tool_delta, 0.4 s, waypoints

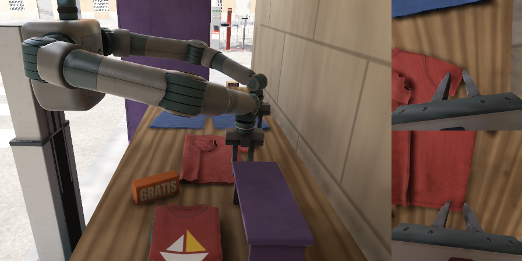R 170 557 947, 0 100 0, 100 0 -2, 40. L 263 557 1253, 0 100 0, 100 0 -3, 37. Base. Camera 593, 0 38 92, 100 -1 0

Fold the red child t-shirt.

R500500524 L499499524 B500500500
